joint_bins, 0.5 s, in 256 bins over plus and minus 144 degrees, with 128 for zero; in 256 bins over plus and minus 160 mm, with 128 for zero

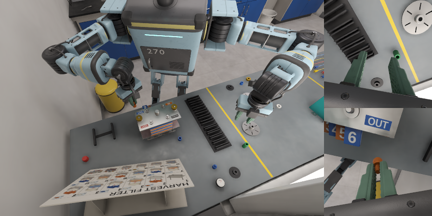R joints 105 36 -86 125 86 -93 31, 374 -119 146, 0 0 -100, 84 -55 0, 9. L joints 110 78 -87 119 90 -91 -149, 400 389 162, 0 0 -100, 18 98 0, 37. Torso joints 450. Base. Camera 783 121 726, -56 -13 -82, -18 98 -4

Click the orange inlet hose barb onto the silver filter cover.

134 115 131 120 134 125 138 0 131 128 124 128 128 129 128 86 128 128 128 128
